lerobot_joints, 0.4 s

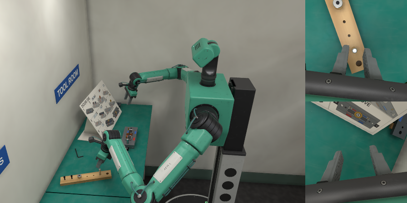R joints 36 74 -41 113 -122 80 0, 549 -484 154, 33 -16 -93, 50 -80 32, 48. L joints 45 36 -55 110 -140 89 47, 595 153 95, 38 -7 -92, -18 -98 0, 26. Torso joints 673. Base. Camera 247 1253 1071, 6 -88 -46, -100 -8 3
{"right_j1.pos": 36.0, "right_j2.pos": 74.1, "right_j3.pos": -40.7, "right_j4.pos": 112.6, "right_j5.pos": -121.9, "right_j6.pos": 80.5, "right_j7.pos": -0.1, "right_grip.pos": 44, "left_j1.pos": 44.6, "left_j2.pos": 35.5, "left_j3.pos": -55.1, "left_j4.pos": 110.5, "left_j5.pos": -139.5, "left_j6.pos": 89.5, "left_j7.pos": 46.7, "left_grip.pos": 23, "t1.pos": 673.0, "forward.pos": 0.0, "left.pos": 0.0, "turn_left.pos": 0.0}

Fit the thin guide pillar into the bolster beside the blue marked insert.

{"right_j1.pos": 36.0, "right_j2.pos": 74.1, "right_j3.pos": -40.7, "right_j4.pos": 112.6, "right_j5.pos": -121.9, "right_j6.pos": 80.5, "right_j7.pos": -0.1, "right_grip.pos": 44, "left_j1.pos": 44.2, "left_j2.pos": 35.6, "left_j3.pos": -55.4, "left_j4.pos": 110.2, "left_j5.pos": -140.1, "left_j6.pos": 88.8, "left_j7.pos": 46.5, "left_grip.pos": 23, "t1.pos": 673.1, "forward.pos": 0.0, "left.pos": 0.0, "turn_left.pos": 0.0}
